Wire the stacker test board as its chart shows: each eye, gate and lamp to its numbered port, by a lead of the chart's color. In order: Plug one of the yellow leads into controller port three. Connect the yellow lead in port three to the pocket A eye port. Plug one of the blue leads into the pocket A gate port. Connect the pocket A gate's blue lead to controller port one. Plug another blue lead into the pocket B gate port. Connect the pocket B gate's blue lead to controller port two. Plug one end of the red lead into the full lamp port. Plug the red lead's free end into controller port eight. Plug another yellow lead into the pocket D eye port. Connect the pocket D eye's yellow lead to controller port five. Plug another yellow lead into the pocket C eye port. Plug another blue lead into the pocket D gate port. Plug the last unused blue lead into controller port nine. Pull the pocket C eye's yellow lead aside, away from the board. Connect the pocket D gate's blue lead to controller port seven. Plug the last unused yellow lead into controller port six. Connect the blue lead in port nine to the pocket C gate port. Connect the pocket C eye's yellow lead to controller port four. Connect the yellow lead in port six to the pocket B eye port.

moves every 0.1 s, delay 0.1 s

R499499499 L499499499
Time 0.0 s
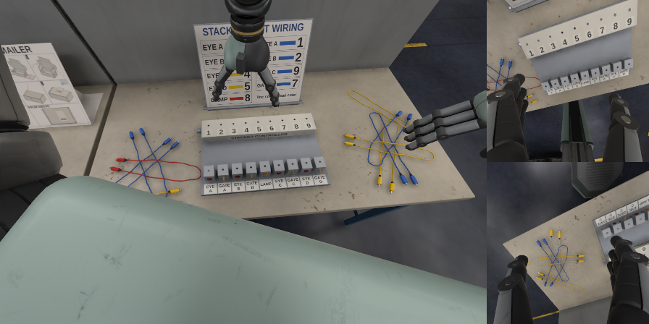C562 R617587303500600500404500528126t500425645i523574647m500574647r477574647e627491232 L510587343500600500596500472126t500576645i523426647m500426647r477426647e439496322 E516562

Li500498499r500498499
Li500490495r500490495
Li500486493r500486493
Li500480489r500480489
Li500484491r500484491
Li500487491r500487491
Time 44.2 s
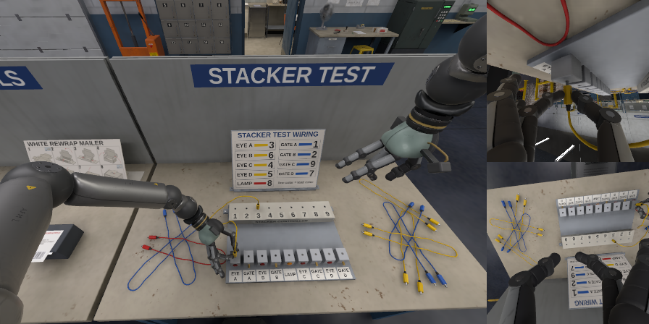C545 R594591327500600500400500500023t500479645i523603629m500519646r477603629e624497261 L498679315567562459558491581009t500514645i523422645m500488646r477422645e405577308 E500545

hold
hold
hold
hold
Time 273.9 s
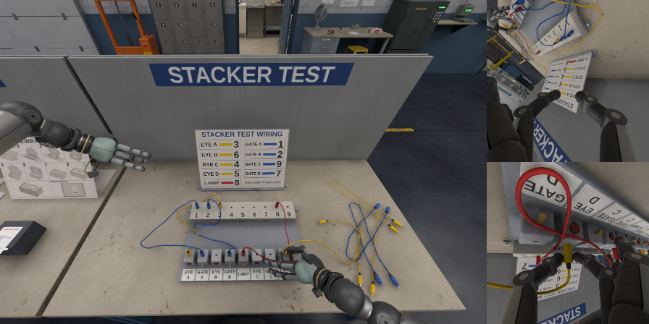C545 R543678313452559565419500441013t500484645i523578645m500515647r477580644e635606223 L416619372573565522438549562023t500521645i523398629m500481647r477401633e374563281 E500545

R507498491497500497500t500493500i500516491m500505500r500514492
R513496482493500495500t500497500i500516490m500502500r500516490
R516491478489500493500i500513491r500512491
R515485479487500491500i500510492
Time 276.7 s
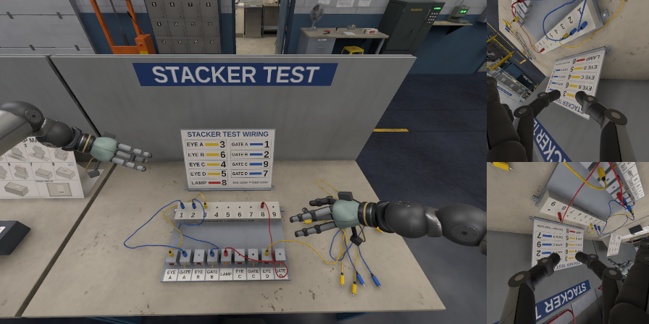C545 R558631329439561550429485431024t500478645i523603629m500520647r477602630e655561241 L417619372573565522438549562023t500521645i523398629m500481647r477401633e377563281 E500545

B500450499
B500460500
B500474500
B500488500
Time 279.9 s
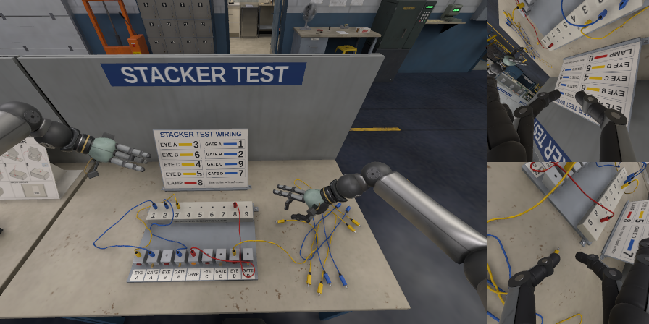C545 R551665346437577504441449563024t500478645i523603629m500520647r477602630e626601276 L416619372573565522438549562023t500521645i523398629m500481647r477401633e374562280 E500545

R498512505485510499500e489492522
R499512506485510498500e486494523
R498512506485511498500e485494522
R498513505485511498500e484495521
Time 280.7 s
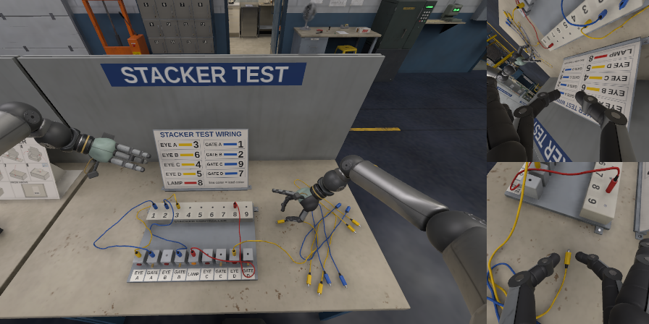C545 R549677351439578487465489593024t500478645i523603629m500520647r477602630e614596294 L416619372573565522438549562023t500521645i523398629m500481647r477401633e374563280 E500545

R498515504490507497500e475498519
R499514503494505498500
R500508501497503499500
hold
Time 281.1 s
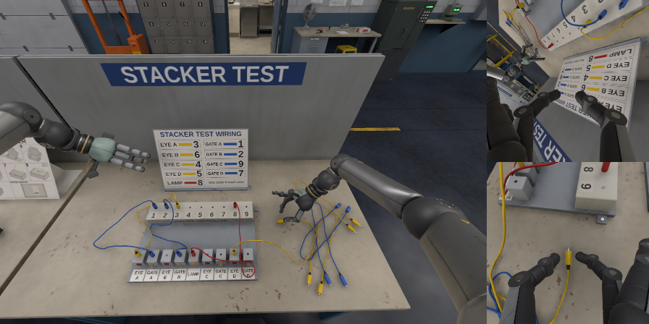C545 R548683353441579482474502597024t500478645i523603629m500520647r477602630e607596299 L416619371573565522438549562023t500521645i523398629m500481647r477401633e374562280 E500545

hold
hold
hold
hold
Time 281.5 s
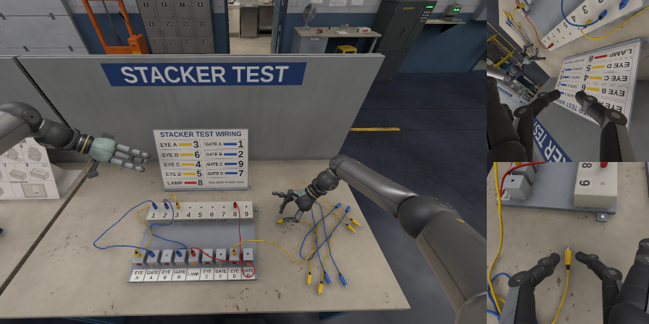C545 R548684353441579482475503597024t500478645i523603629m500520647r477602630e606596299 L416619371573565522438549562023t500521645i523398629m500481647r477401633e374562280 E500545

hold
hold
R500499497
hold
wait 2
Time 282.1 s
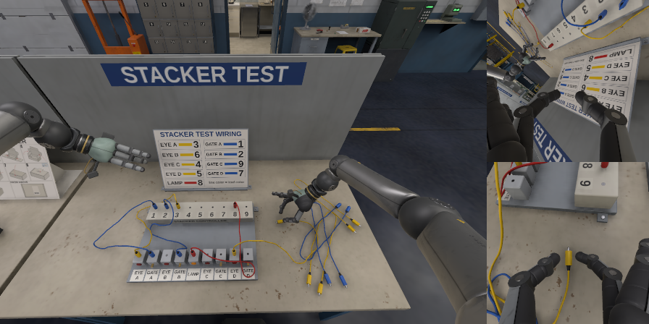C545 R548684353441579482475503597024t500478645i523603629m500520647r477602630e607596299 L416619371573565522438549562023t500521645i523398629m500481647r477401633e374562280 E500545

R503509498500502500500
R505518497500504500500
R505519496500504500500
R503515498
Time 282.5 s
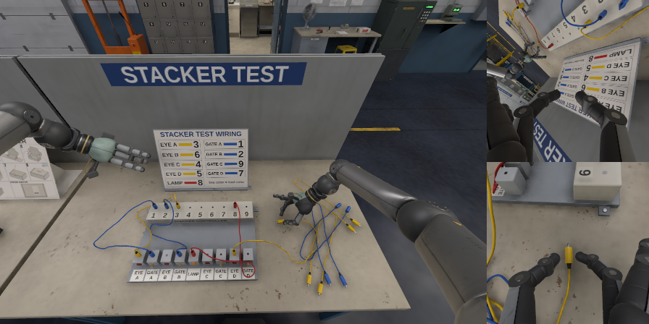C545 R549689352440579484479503598024t500478645i523603629m500520647r477602630e606598298 L416619371573565522438549562023t500521645i523398629m500481647r477401633e374562280 E500545

R501514498
R501511499
R501506498
hold
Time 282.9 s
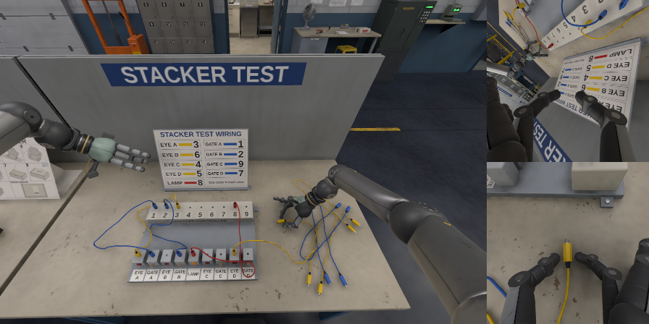C545 R550694353440578485480502598022t500478645i523603629m500518646r477603629e603600299 L417619372573565522438549562023t500521645i523398629m500481647r477401633e374563280 E500545

hold
hold
Rm500502501
hold
hold
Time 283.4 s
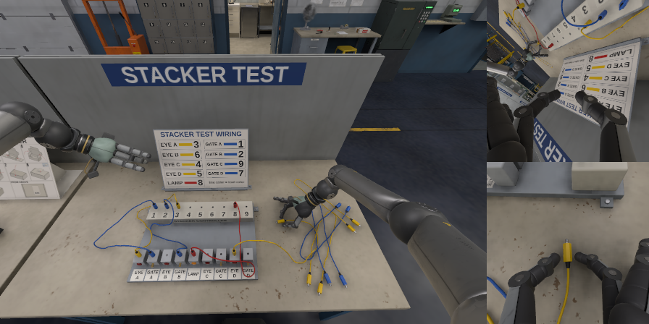C545 R550694353440578486480502598022t500479645i523603629m500518646r477603629e603600299 L417619372573565522438549562023t500521645i523398629m500481647r477401633e374563281 E500545

Rt500503500m500498501
Rt500504500m500497501
hold
Rt500504500m500496500
Rt500504500m500495500
Rt500504500
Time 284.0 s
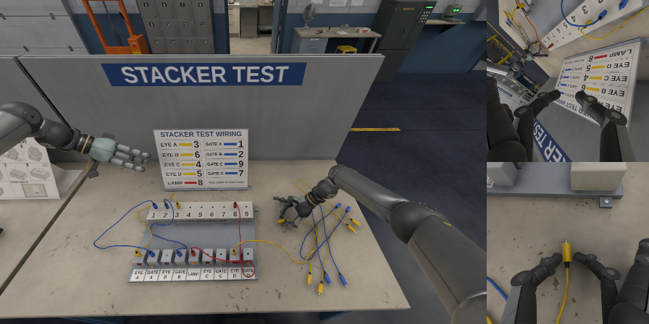C545 R550694353440578486480502598017t500482645i523603629m500517646r477603629e603600299 L417619372573565522438549562023t500521645i523398629m500481647r477401633e374563280 E500545

Rt500505500m500496500
Rm500496500 L502499499
R501504497t500505500m500500501
Rt500503499m500496499
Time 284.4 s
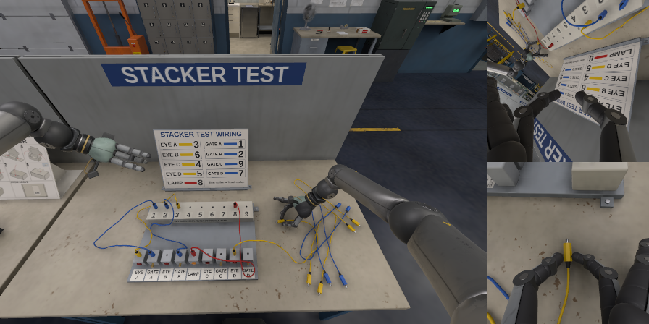C545 R550694353440578485479503598012t500484645i523603629m500514647r477603629e603600299 L417619372573565522438549562023t500521645i523398629m500481647r477401633e374563281 E500545

Rt500509496i500496504m500486494r500495504
Rt500515493i500494505m500477489r500494505
Rt500517492i500494505m500476488
Ri500494505r500494505
Ri500494505
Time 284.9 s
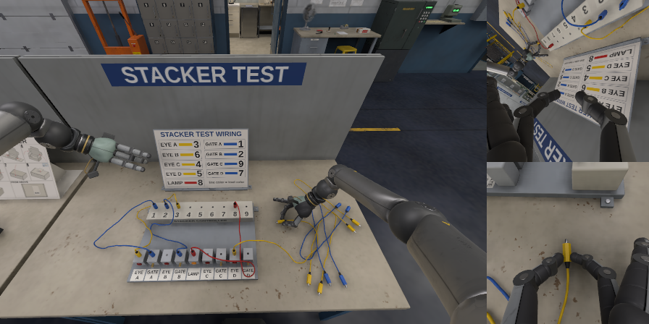C545 R550694353440578485480503598008t500485644i523597634m500511646r477603629e603600299 L417619372573565522438549562023t500521645i523398629m500481647r477401633e374563281 E500545

Ri500494505
Ri500494504r500494505
R500497498501500500500
R498485498503498500500
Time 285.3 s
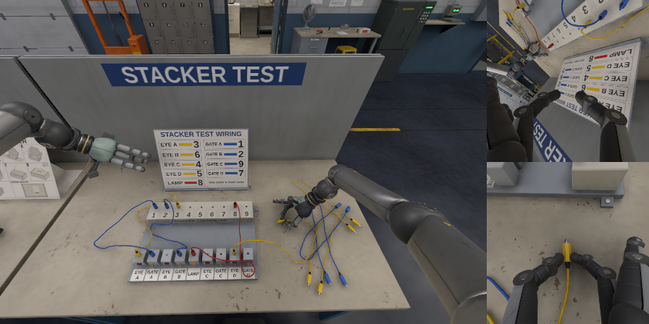C545 R550694353440578485480503598008t500485644i523591638m500511646r477602629e603600299 L417619372573565522438549562023t500521645i523398629m500481647r477401633e374563281 E500545

R493473498507495501500t500517493i500496503r500494505
R490468499512492502500t500512495i500495503m500485493r500494505
R486469499515489502500t500507498m500491497r500493505
R484471500516489502500i500499500r500493505
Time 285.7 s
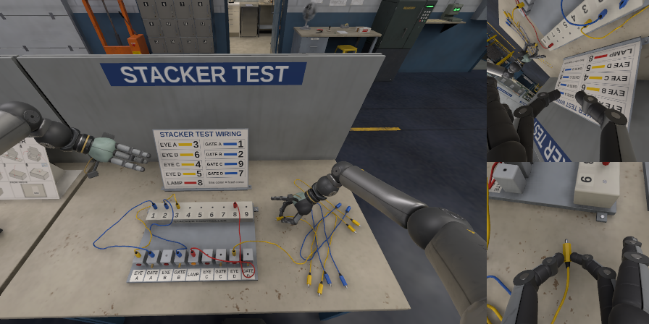C545 R546683352440579491471489595008t500485644i523586642m500511646r477595636e614598292 L417619371573565522438549562023t500521645i523398629m500481647r477401633e373562280 E500545

R481474501516489502500i500499500r500493504
R481476501515489501500t500508497i500498501m500490496r500493504
R481476501515489501500i500496502r500493504
R481476501516489501500i500496502r500493504e506492500
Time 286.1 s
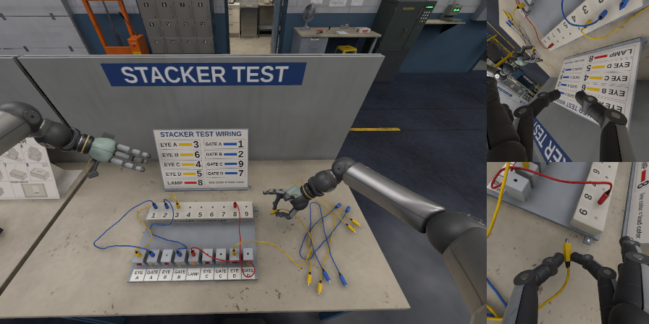C545 R538672353439579500456467583009t500485645i523584643m500512646r477586641e619596290 L417619372573565522438549562023t500521645i523398629m500481647r477401633e374563280 E500545

R482477500516489500500
R482476500516489500500
R480477500516489500500i500498501r500497501
R480478501516490499500
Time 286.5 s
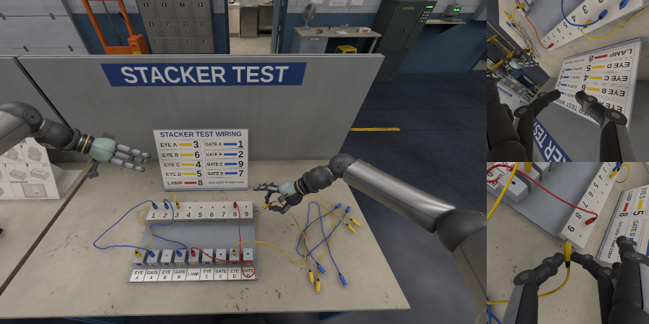C545 R529662354438578508444448565009t500485645i523581644m500512646r477581644e621593290 L417619372573565522438549562023t500521645i523398629m500481647r477401633e374563280 E500545

R478480502516490498500
R475483502516489498500
R474488501515490498500
R472492501516490497500
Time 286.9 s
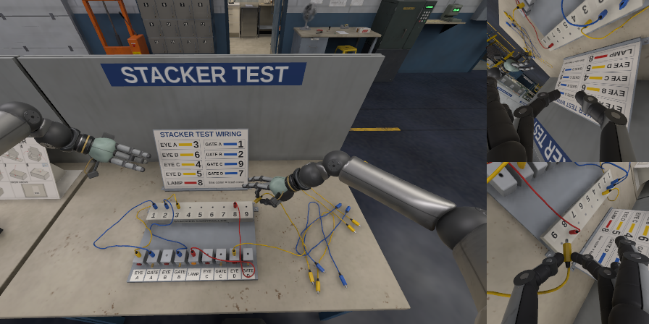C545 R520655355438577516435438544009t500485645i523579645m500512646r477578645e620593291 L417619372573565522438549562023t500521645i523398629m500481647r477401633e374563280 E500545

R471496501516490496500
R470498502516490496500
R470499502516490496500
R471500502516490496500
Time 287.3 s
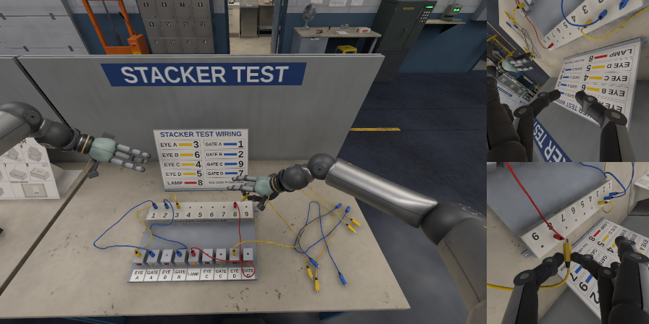C545 R507653356439575525426435518009t500485645i523579645m500512646r477578645e614594295 L417619372573565522438549562023t500521645i523398629m500481647r477401633e374563280 E500545

R472500502516490495500
R471499502516491494500e480501513
R471499502516491494500
R471500501515490494500
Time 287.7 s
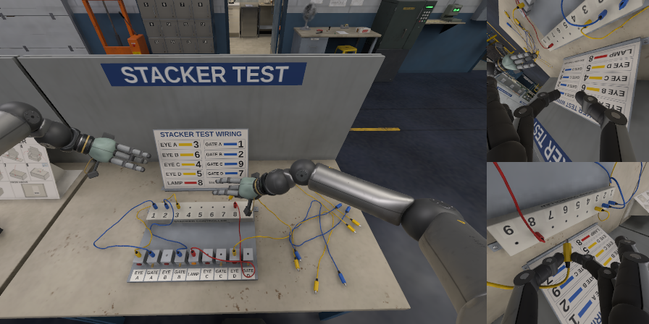C545 R494653358440573534421439491009t500485645i523579645m500512646r477578645e606596299 L417619372573565522438549562023t500521645i523398629m500481647r477401633e374563280 E500545

R471500501515491494500
R471499501516491493500
R470499501516491493500
R471499502515491493500
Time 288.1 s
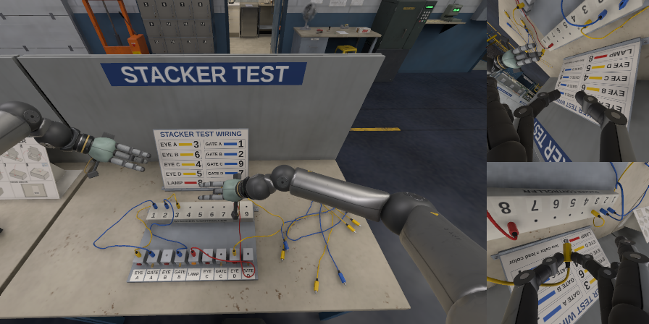C545 R479653359442569543419455464009t500485645i523579645m500512646r477578645e595597305 L417619372573565522438549562023t500521645i523398629m500481647r477401633e374562280 E500545

R471500502515491492500e472496512
R471501502515492491500e471494512
R472505501516492491500
R476511501515492491500
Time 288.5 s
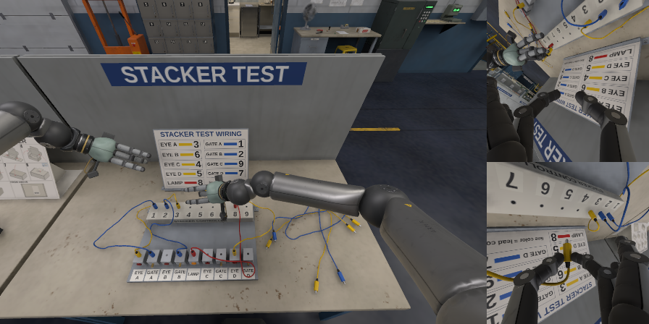C545 R466654361444566551420475445009t500485645i523579645m500512646r477579645e583596309 L417619372573565522438549562023t500521645i523398629m500481647r477401633e374562280 E500545

R483520500514492492500
R490529500513493492500
R496533499510495494500t500509497i500499500m500488495r500499500
R499530498505498497500e485507497
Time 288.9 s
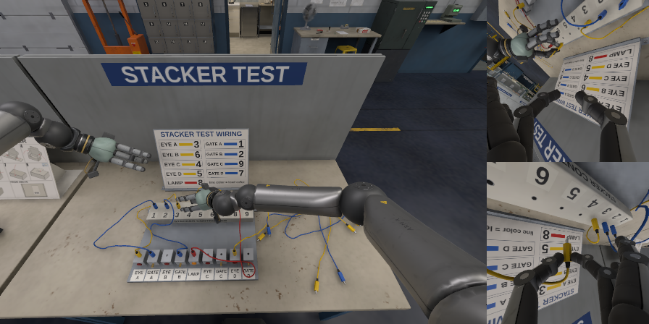C545 R459664362446562558425498433009t500485645i523579645m500512646r477578645e574598310 L417619372573565522438549562023t500521645i523398629m500481647r477401633e374563280 E500545

R501519498t500508497m500489495
Ri500499500
hold
hold
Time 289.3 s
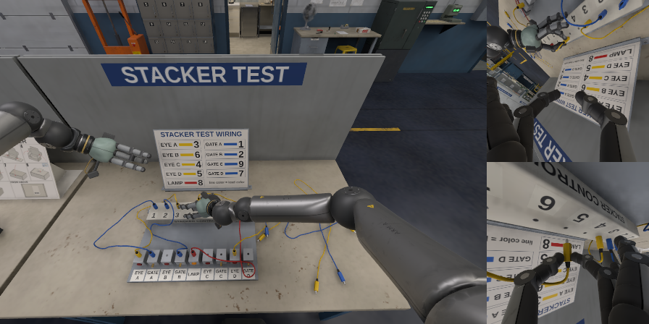C545 R459672361447561559426500433009t500485645i523578645m500512646r477577645e572599309 L417619372573565522438549562023t500521645i523398629m500481647r477401633e374563280 E500545

R501499499
hold
hold
R504505496500499498500
R506510493499499496500
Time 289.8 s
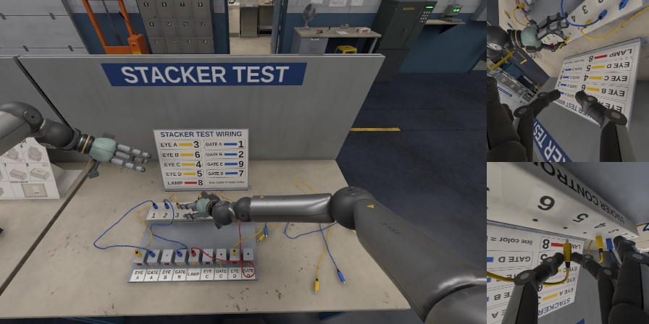C545 R459672361447561559426500433009t500485645i523577645m500512646r477577645e572599309 L417619372573565522438549562023t500521645i523398629m500481647r477401633e374563280 E500545

R506511494
R503508497
R501504499
hold
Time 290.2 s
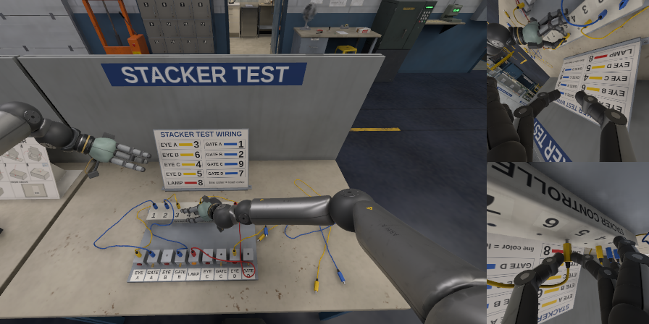C545 R461676360448563558426502432009t500485645i523577645m500512646r477577645e572601308 L417619372573565522438549562023t500521645i523398629m500481647r477401633e374563280 E500545

Rt500509496m500487495
Rt500511496i500501500m500485494
Rt500512495m500482492
Rt500514494m500480491
Rt500515493m500478489
Rt500516493m500477489
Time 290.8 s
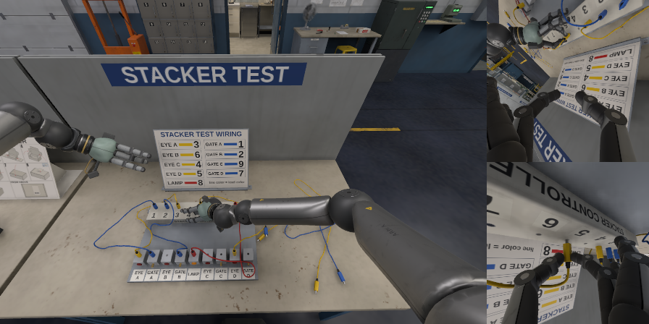C545 R460676360448563558426502432008t500486645i523578645m500511646r477577645e571601308 L417619372573565522438549562023t500521645i523398629m500481647r477401633e374563280 E500545

hold
R501498499
R501496499
R500495500t500513494i500499500m500481491
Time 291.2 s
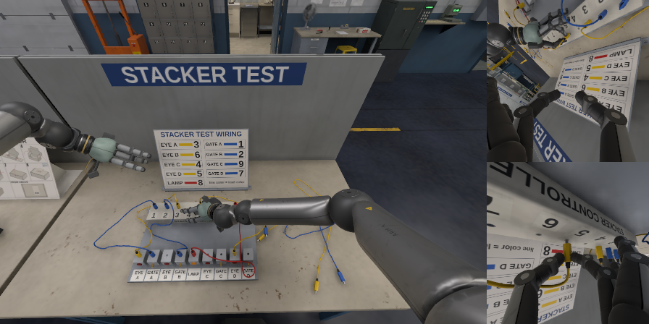C545 R461676360449563558426502432008t500486645i523578645m500511646r477577645e572601308 L417619372573565522438549562023t500521645i523398629m500481647r477401633e374563280 E500545

Rt500509497m500488495r500499501
R500500499t500507497m500490496
R500502498
R501502498r500501500
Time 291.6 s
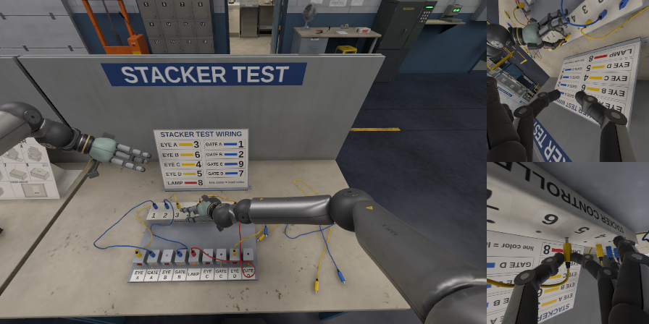C545 R460676360449563558426502432009t500486645i523577645m500512646r477577645e571601308 L417619372573565522438549562023t500521645i523398629m500481647r477401633e374563280 E500545

R501502499r500501500
hold
Rt500508497m500488495
Rt500510496m500486494
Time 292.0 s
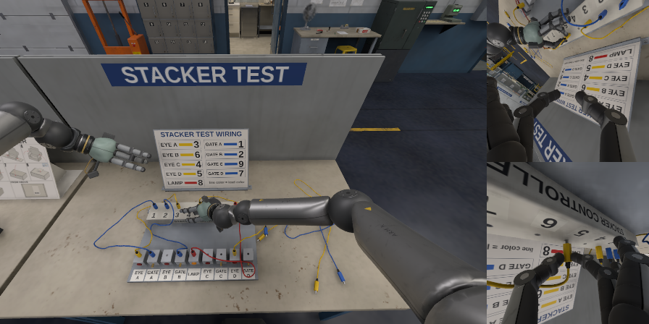C545 R460676360448563558426502432009t500486645i523577645m500512646r477578645e571601308 L417619372573565522438549562023t500521645i523398629m500481647r477401633e374563280 E500545

Rt500511496m500483493
Rt500513495m500481492
Rt500514494m500479490
Rt500516493m500477489
hold
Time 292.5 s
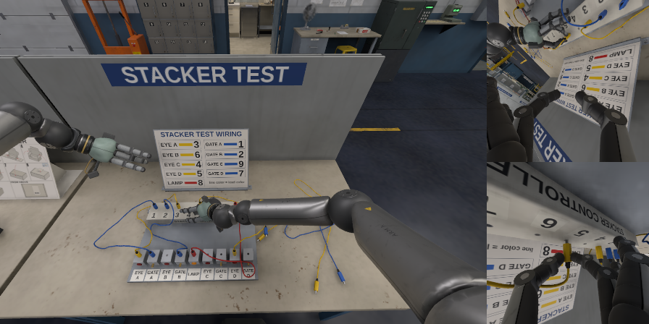C545 R460676360448563558426502432007t500486645i523577645m500511646r477578645e571601308 L417619372573565522438549562023t500521645i523398629m500481647r477401633e374563280 E500545

Rt500518491i500501500m500474486r500500499
R502501499t500523488m500467480
R502503499t500524487m500466479
R502504499
R502505499
R501507500
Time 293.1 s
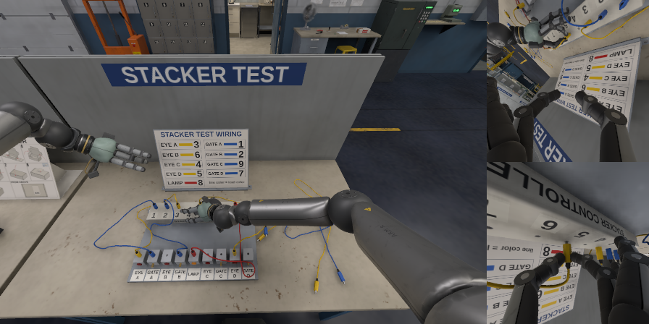C545 R460677360448563558426502432007t500487644i523578645m500511646r477578645e571601308 L417619372573565522438549562023t500521645i523398629m500481647r477401633e374563280 E500545

R501509500
R501511500
R501512500
R501509500
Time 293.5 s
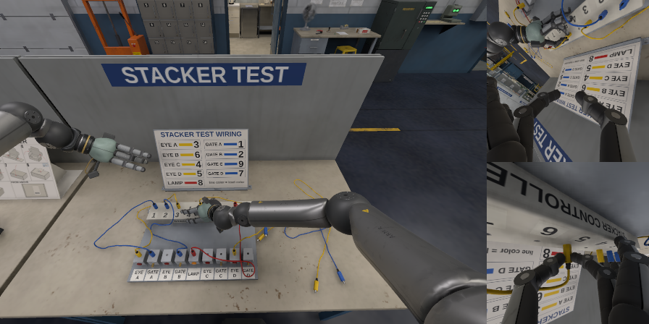C545 R460679361448563558426501433006t500487644i523578645m500511646r477578645e570602308 L417619372573565522438549562023t500521645i523398629m500481647r477401633e374563281 E500545

hold
hold
hold
hold
R501504499t500512495m500481492
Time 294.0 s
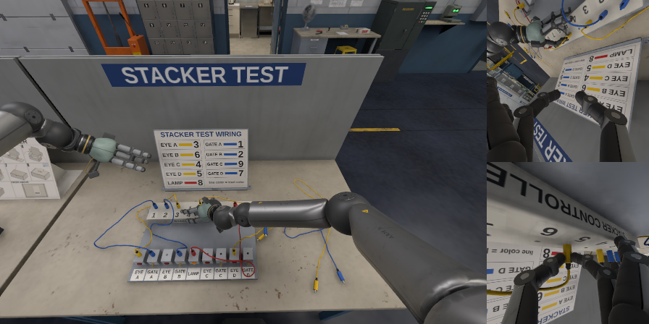C545 R459679361448562558426501433006t500487644i523578645m500511646r477578645e569602308 L417619372573565522438549562023t500521645i523398629m500481647r477401633e374563281 E500545

R501500498t500499500m500499500
R500499499m500501500
hold
Rt500500499
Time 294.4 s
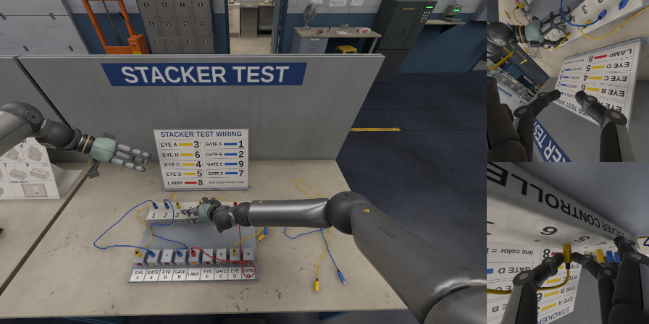C545 R460679360449563558426502432011t500485644i523578645m500513646r477578645e570602307 L417619372573565522438549562023t500521645i523398629m500481647r477401633e374563280 E500545

R501498498t500499500i500502499m500501500r500502499
Rt500495500i500504498m500505500r500505498
R502498498499500500500t500494500i500514492m500507500r500514493
R508497491496500497500t500494500i500514492m500505500r500516491
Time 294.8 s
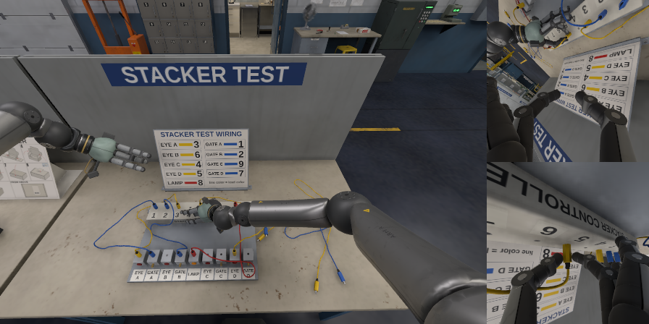C545 R460678360449564557426501432017t500481644i523582643m500517646r477583642e571602307 L417619372573565522438549562023t500521645i523398629m500481647r477401633e374563280 E500545

R516495483493500494500t500497501i500513492r500513492
R519489478489500491500i500512491r500512491
R518482478487501489500i500510492r500509493
R512472485488501490500e493487509
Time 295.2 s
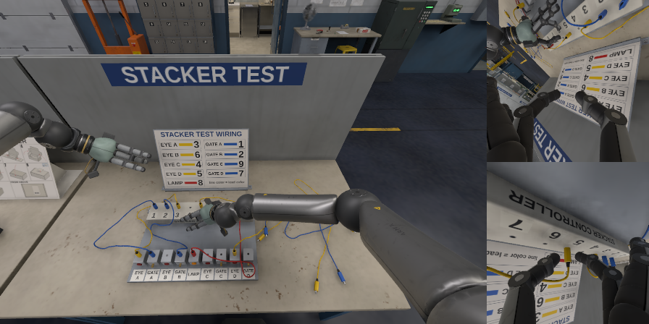C545 R467674352457577548426501432023t500478645i523598633m500519646r477599632e575600308 L417619372573565522438549562023t500521645i523398629m500481647r477401633e374563280 E500545

R509463490488501492500
R514457490488503496500
R523459486487506501500i500501499r500501499
R535471480485508503500
